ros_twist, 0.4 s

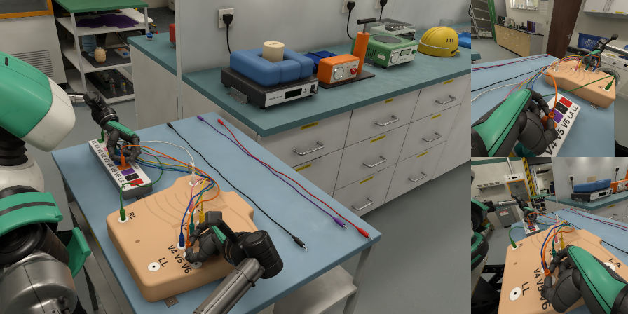R 374 -269 912, -54 48 -69, 64 77 3, 1, tips 19 35 107, 19 57 107, 7 45 63, -10 43 56, -22 42 51. L 393 149 890, -40 -61 -68, -82 58 -4, 1, tips 19 -36 106, 19 -59 108, 7 -46 62, -10 -43 55, -22 -42 50. Base. Camera 95 -792 1523, 51 68 -53, 82 -57 5

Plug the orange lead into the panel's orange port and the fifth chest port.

right_twist: {linear: {x: 0.002, y: -0.001, z: 0.006}, angular: {x: 0.00, y: 0.00, z: 0.00}}
right_gripper: {position: 0.000}
right_thumb: {thumb_x: 0.000, thumb_y: 0.000, thumb_z: 0.000}
right_index: {index_x: 0.000, index_y: 0.000, index_z: 0.000}
right_middle: {middle_x: 0.000, middle_y: 0.000, middle_z: 0.000}
right_ring: {ring_x: 0.000, ring_y: 0.000, ring_z: 0.000}
right_little: {little_x: 0.000, little_y: 0.000, little_z: 0.000}
left_twist: {linear: {x: 0.003, y: 0.000, z: 0.005}, angular: {x: 0.00, y: 0.00, z: 0.00}}
left_gripper: {position: 0.000}
left_thumb: {thumb_x: 0.000, thumb_y: 0.000, thumb_z: 0.000}
left_index: {index_x: 0.000, index_y: 0.000, index_z: 0.000}
left_middle: {middle_x: 0.000, middle_y: 0.000, middle_z: 0.000}
left_ring: {ring_x: 0.000, ring_y: 0.000, ring_z: 0.000}
left_little: {little_x: 0.000, little_y: 0.000, little_z: 0.000}
cmd_vel: {linear: {x: 0.000, y: 0.000}, angular: {z: 0.000}}
